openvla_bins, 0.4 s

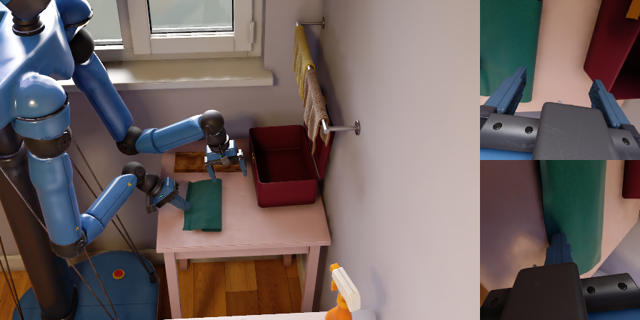R -182 156 2030, 69 51 51, 72 -55 -43, 0. L -36 47 1988, 22 73 65, 97 -20 -11, 94. Base. Camera 1468, 0 -75 -66

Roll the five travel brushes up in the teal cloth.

129 127 127 128 128 128 0 107 146 137 128 120 142 244 128 128 128
